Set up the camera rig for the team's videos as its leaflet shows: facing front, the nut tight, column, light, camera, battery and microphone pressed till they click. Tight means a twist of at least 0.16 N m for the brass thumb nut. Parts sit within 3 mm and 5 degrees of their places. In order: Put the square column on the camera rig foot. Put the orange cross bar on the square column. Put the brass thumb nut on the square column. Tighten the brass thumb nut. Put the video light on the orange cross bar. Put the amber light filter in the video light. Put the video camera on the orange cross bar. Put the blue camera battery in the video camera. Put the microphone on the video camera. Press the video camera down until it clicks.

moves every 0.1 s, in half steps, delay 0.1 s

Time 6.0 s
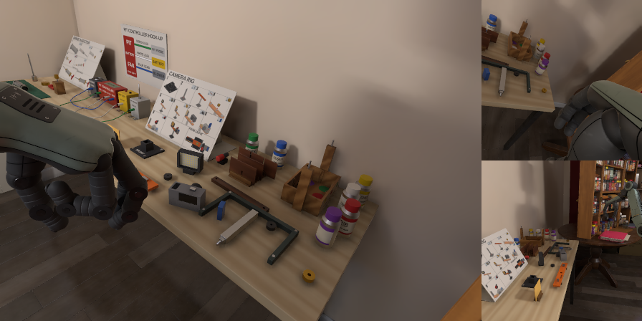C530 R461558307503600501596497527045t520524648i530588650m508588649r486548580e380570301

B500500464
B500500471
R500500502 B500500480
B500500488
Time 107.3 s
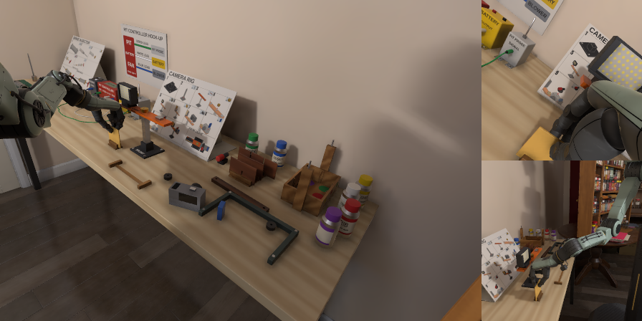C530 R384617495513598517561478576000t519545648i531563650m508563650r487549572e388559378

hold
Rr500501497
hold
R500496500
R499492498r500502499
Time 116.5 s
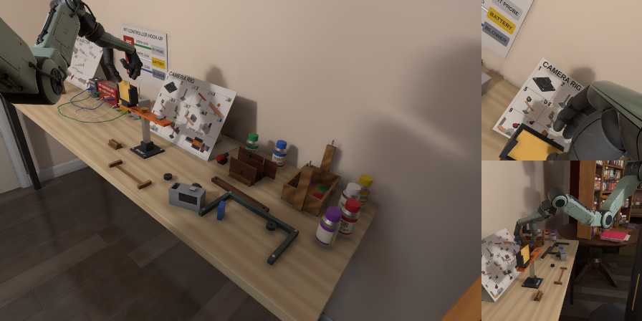C530 R400566501511599510570485570036t519529649i530584650m508584650r487549579e392546393

R596538446496526505500t500489500i500510500m500511500
R595540441497526504500t501489500i500511500m500511500
R593540436497528504500t501489500i500511500m500511500
R590540431497528504500t500489500i500511500m500511500
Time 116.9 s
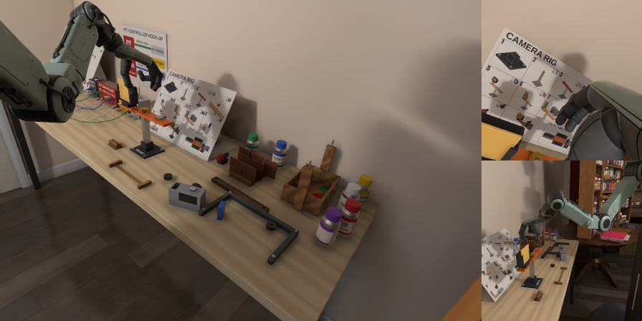C530 R418572491508599507581489558059t519517649i531595650m508596650r487549579e401554387

R586540428497528504500t500489500i500511500m500511500
R583542423497530504500t500489500i500511500m500510500
R579540418497530504500t500489500i500510500m500510500
R575540416497528504500t500489499i500507500m500510499
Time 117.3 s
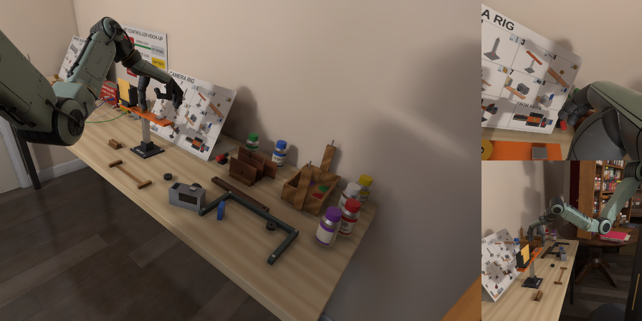C530 R439582474506600504593493536092t519501649i531612650m509612650r487549579e409562377

R569542414497528504500t500489498i500506500m500511499
R565542410497530504500t500493499i500505500
R562542405496530502500i500505499
R557542405498530501500i500503499
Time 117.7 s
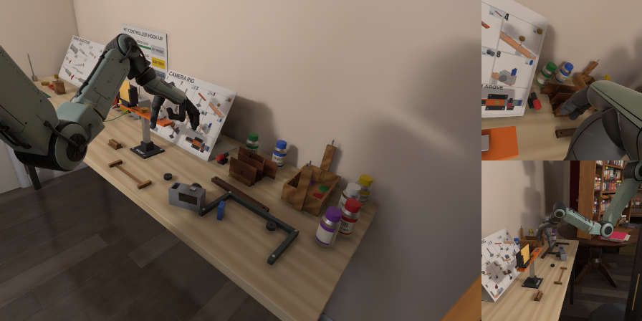C530 R455591454503600503599497515115t519488647i531622650m509625649r487549579e414569366

R551542402498530501500
R547542399496530502500
R543542399496530502500
R536544403498528501500
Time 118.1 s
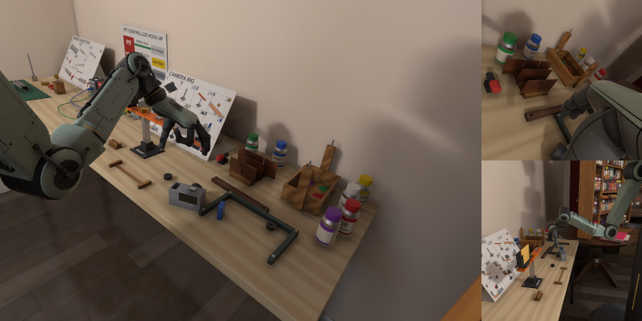C530 R467601433501600501600499492115t519487647i531625649m509626649r487549579e416575352

R525544420498522501500
R517542443498516501500
R511534469498510501500
R504524486
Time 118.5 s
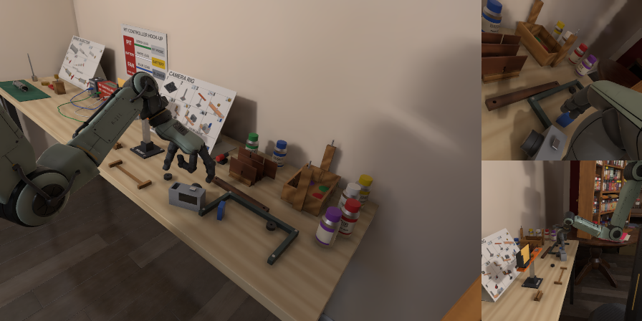C530 R473610415500600501597500475115t519487647i531625649m509626649r487549579e416579340

R501512497
hold
hold
hold
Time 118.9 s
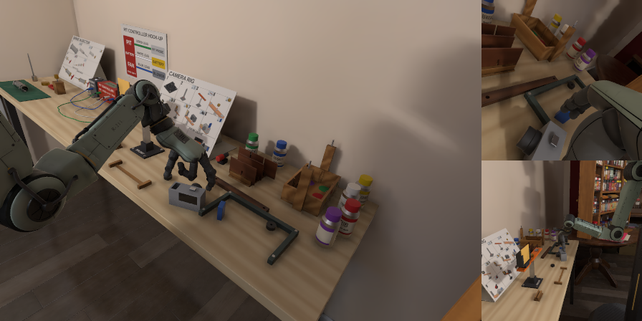C530 R473613413500600500596500474115t519487647i531625649m509626649r487549579e416579339

hold
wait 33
R498512501
R498528501
R497542499
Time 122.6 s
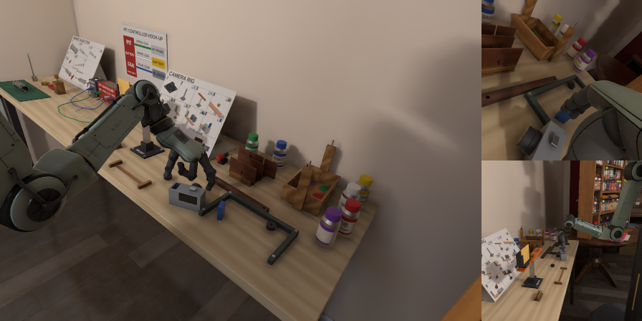C530 R473614413500600500596500474115t519487647i531625649m509626649r487549579e415579339

R497548499t500506501i500495501m500497500
R497538499t500509501i500492501m500494501
R500522500t500508501m500494501
Rt500506500i500495500m500494500
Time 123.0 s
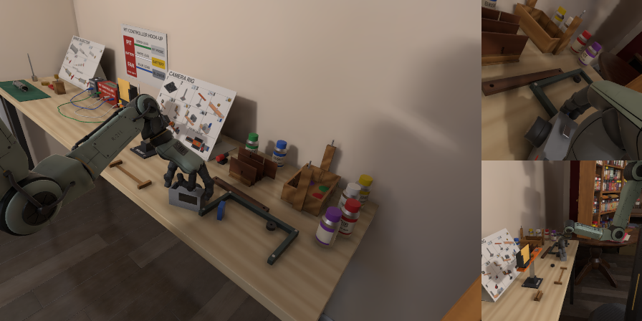C530 R473623413500600500596500474110t520493649i531620650m509623649r487549579e415580337

Rt500501500i500495500m500495500
R500500500i500501500m500495500
Ri500501500m500495500
Rt500506501i500497500m500498500
Rt500518502i499490501m500494500r500500498
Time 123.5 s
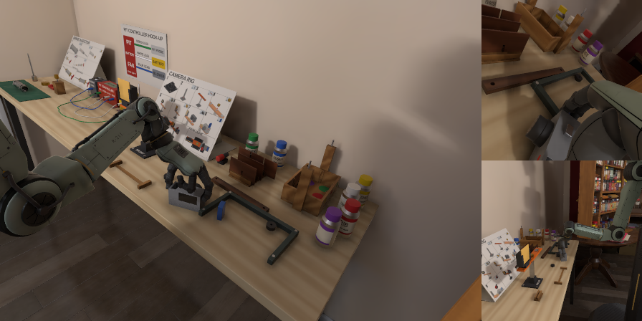C530 R473625413500600500596500474103t519495648i531618650m509616650r487549579e415580337

Rt501528501i499486501m499489500r500500496
Rt501531501i499485502m499486500
R500498500i499484502m500485500r500500496
R500490500r500500497
R498478505498496501500r500500497
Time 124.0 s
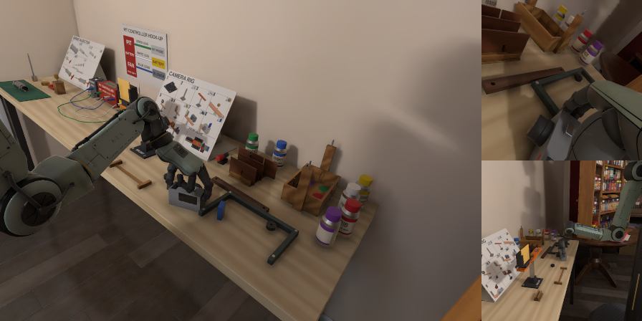C530 R473625413500600500597500474098t519498649i531616650m508616650r487549576e415580337

R491458521498488505500r500501497
R482442537498478513500
R472430554497464520500r500501497
R467426568499454523500
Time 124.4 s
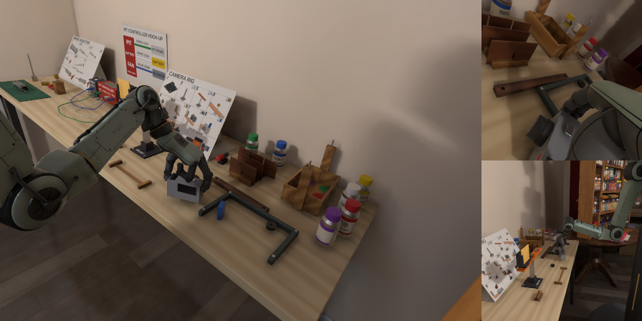C530 R470616418495600499598504483098t519498649i531615650m508615650r487550571e416579340

R464424572499448523500r500501497
R463426570500444521500
R463426566502440517500
R463428561503440514500
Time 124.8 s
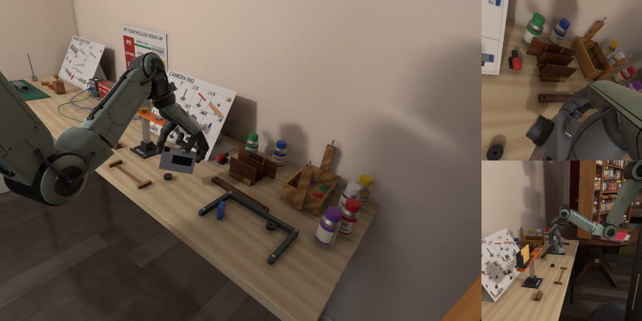C530 R462601433481598492596520520098t519498649i531615650m509615650r487551568e420575353

R464428556504442511500
R464428551508440510500
R467430548510440506500
R468432542509440504500
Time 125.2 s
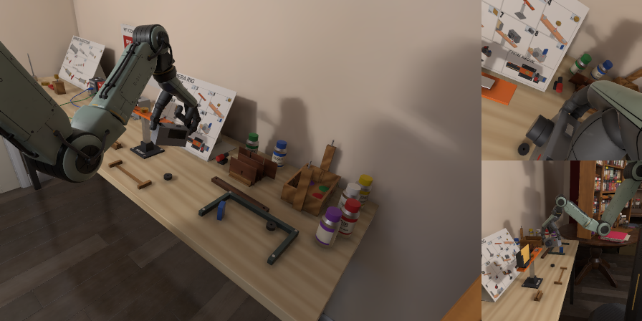C530 R454585445478596485575526561098t519498649i531615650m509615650r487551568e424569363

R470434537510442501500
R471436534512442498500
R473446533511440496500
R477458533508440498500
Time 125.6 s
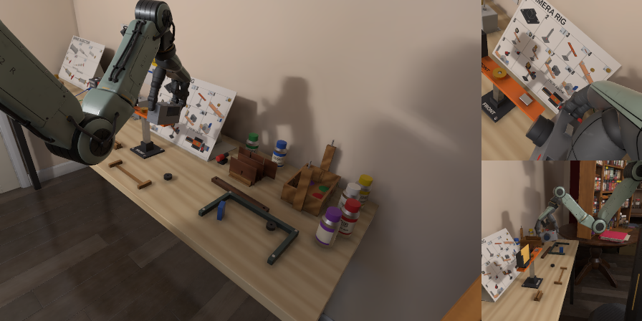C530 R447571453485598484540521589098t519498649i531615650m509615650r487551568e427564371

R480480534504440498500
R483498536502440499500
R483510536503440501500
R484516538504440500500
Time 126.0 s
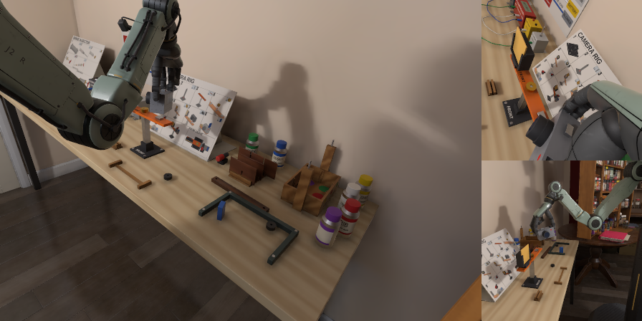C530 R443566461496598482496518598098t519498649i531615650m509615650r487551568e429559378

R483518536507442501500
R483518536509442504500
R483518536512442505500
R483520536515444506500
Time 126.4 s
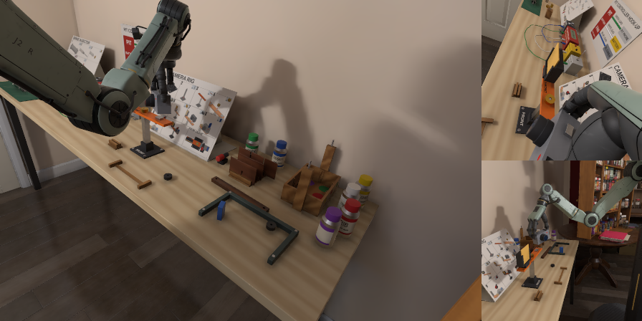C530 R439570469503599486453514587098t519498649i531615650m509615650r487551568e432553384

R485522531515452508500
R487524523513464507500
R492520514509478504500
R497514506505490502500
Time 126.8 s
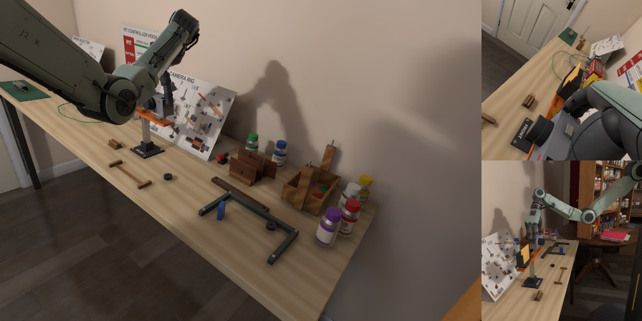C530 R436574476502600496426505567098t519498649i531615650m509615650r487551568e434549388

R499506503
hold
R499498498
hold
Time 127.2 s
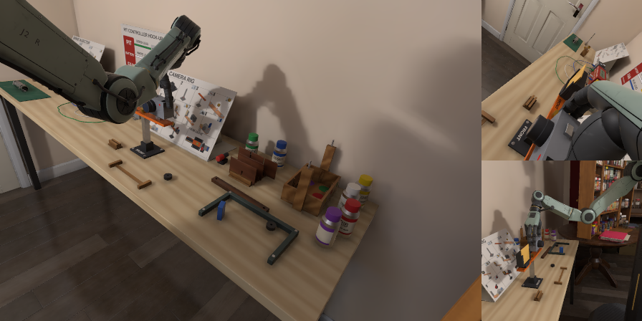C530 R435577478501600499421502561098t519498649i531615650m509615650r487551568e434549388

hold
R499500498
R499504498499500503500
R499506498
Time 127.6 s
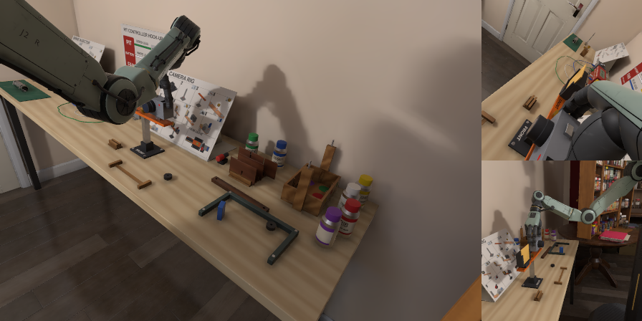C530 R435578478501600499421502562098t519498649i531615650m509615650r487551568e434549388

R501504497
R499506498
R499506498
R499508498
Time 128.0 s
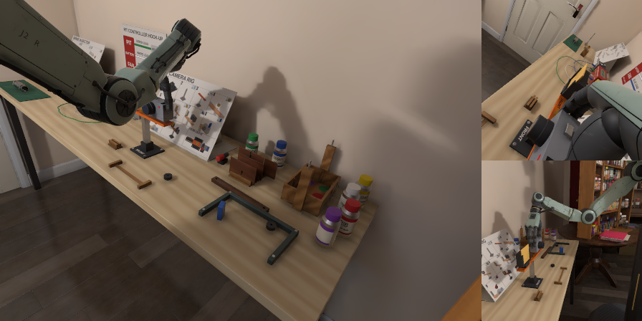C530 R435579477500600499421501562098t519498649i531615650m509615650r487551568e434549387

R500508500
R500508500
R499508498
R499508498
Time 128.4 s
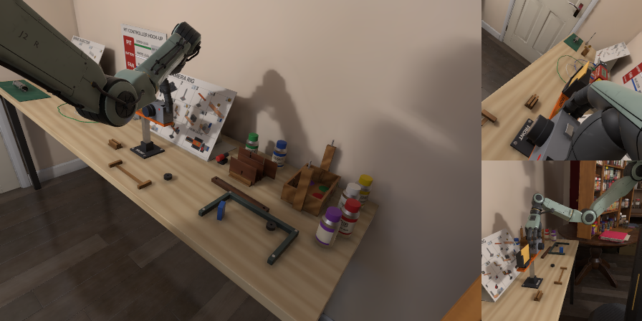C530 R435582477500600499421501562098t519498649i531615650m509615650r487551568e434550387

R500508500
R500510500
R500512500
hold
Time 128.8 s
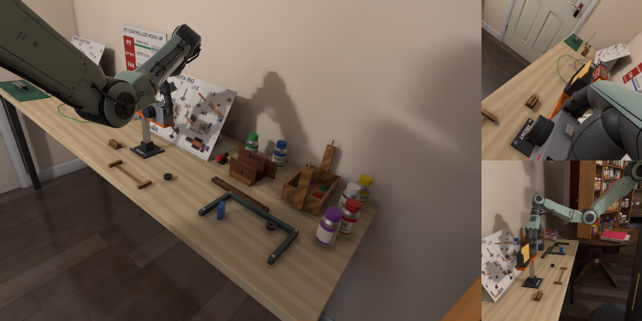C530 R435583477500600499421500562098t519498649i531615650m509615650r487551568e434550386

R498498501
hold
hold
R500502500
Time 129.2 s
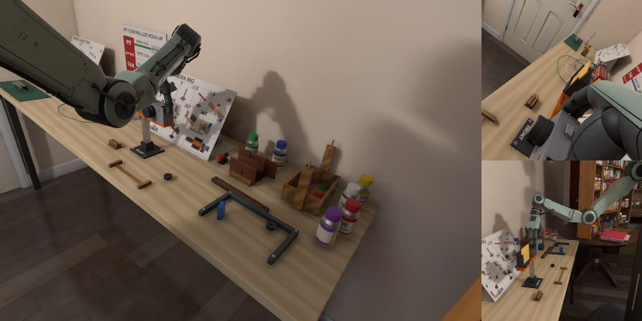C530 R435582477500600499421501562098t519498649i531615650m509615650r487551568e434550386

hold
hold
R500510500500500500500t501531500i499483501m499485499r500501500
R501516497501500502500t502533500m499484499
R501520497502500504500
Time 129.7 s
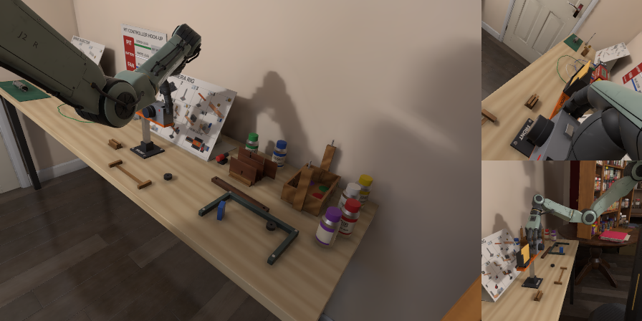C530 R435583477500600499421500561098t519498649i531615650m508615650r487551568e434550386

R504528498502500504500t502534500
R504532498502500504500
R504536498502500504500
R502536499
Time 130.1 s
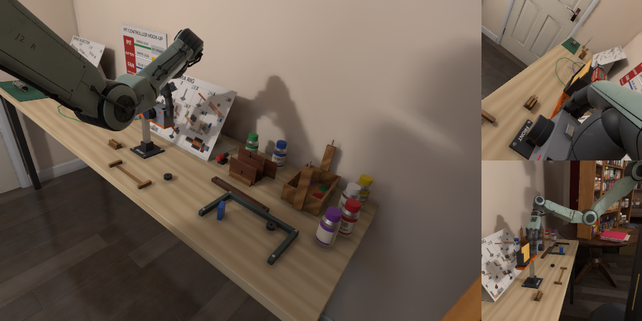C530 R436584477497600502421497561098t519497649i531614650m508614649r487552568e435551385

R500532500
R498520501495500498500
R498508501494502497500
R498500501494502497500
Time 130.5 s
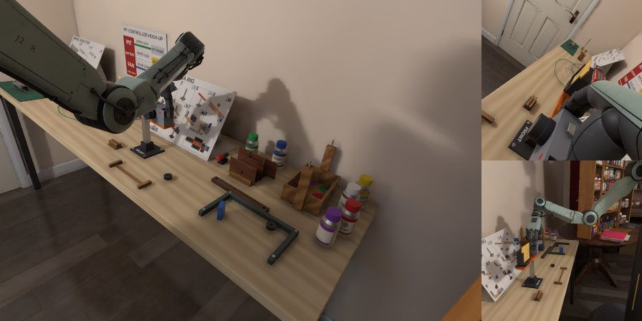C530 R436585477496600503421495561098t519497649i531614650m508614649r487552568e435552384

R498494501495500496500
R498494501
hold
hold
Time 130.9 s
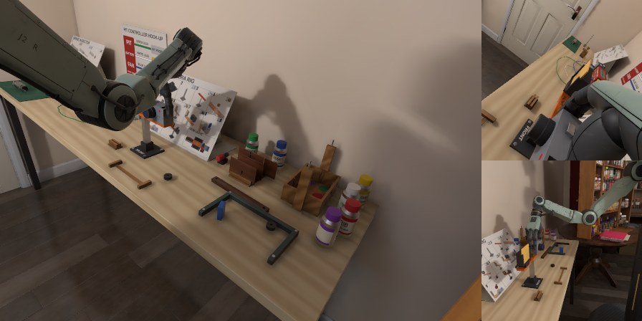C530 R435584477498600501421498562098t519497649i531614650m508614649r487552568e434551385

R501500497t501517501i500492501m500492500
Rt500499500i500499500m500499500
Ri500501500m500501500
hold
Rt500500501i500501500
Rt500499500m500501500
R500500500t500496500i500504500m500505500r500500501
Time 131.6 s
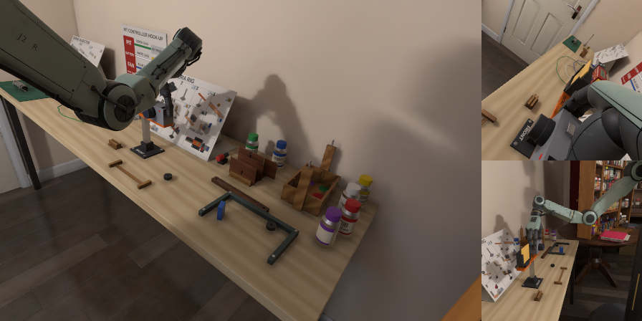C530 R435584477498600500421498562103t519494649i531617650m508617649r487552568e434551385

Rt500492499i500508500m500509501r500498505
Rm500508501r500497508
Rm500504500r500497508
Rr500499506
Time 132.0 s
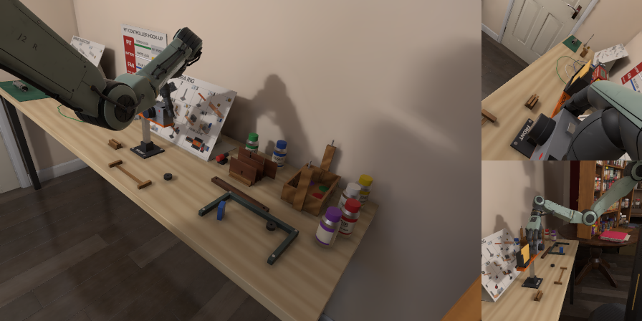C530 R435584477498600500421499562115t519487647i531625649m508626650r487549574e434551385

Rr500500504
hold
Ri500501499
R500498500
R500494500i500502499
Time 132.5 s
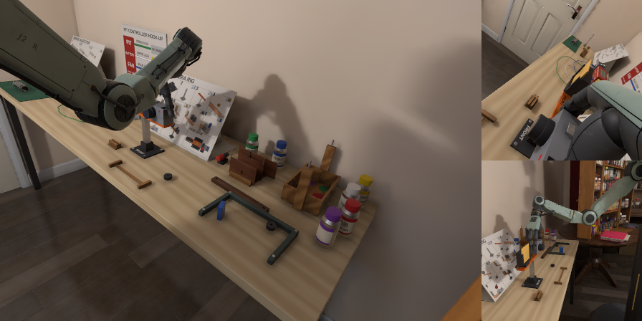C530 R435584477498600500421499562115t519487647i531624650m508626650r487548579e434551385

R502482499
R504468498500502500500i500504498
R510458492497508499500t500509501i500502499m500496500
R517454486494518497500t500512501m500493500
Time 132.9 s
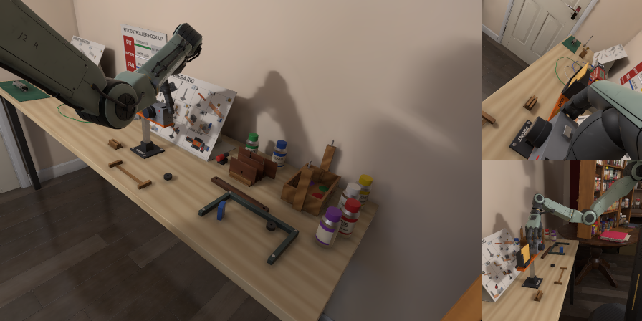C530 R435580477499600500422499562115t519487647i530622650m508626650r487548579e434550386

R530456479491532496500t500514501m500490500
R542464468488544495500t500511500m500490500
R549470460488554495500t500511500m500490500
R549472457490558494500t500511500m500489500
